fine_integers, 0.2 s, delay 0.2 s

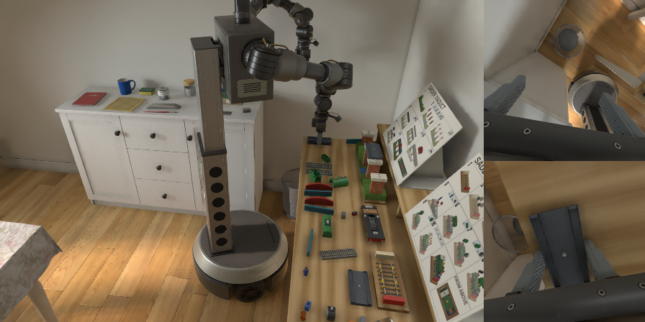R 445 35 815, 0 -1 -100, -38 -93 1, 58. L 482 440 1059, 0 0 -100, 0 -100 0, 110. Base. Camera -239 -1440 1716, 15 83 -54, 98 -20 -3
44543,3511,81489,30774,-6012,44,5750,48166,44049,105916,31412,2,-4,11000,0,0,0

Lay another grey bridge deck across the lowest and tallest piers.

44786,3128,85012,30779,-6012,44,4757,48169,44039,105918,31414,11,2,11000,2,0,3
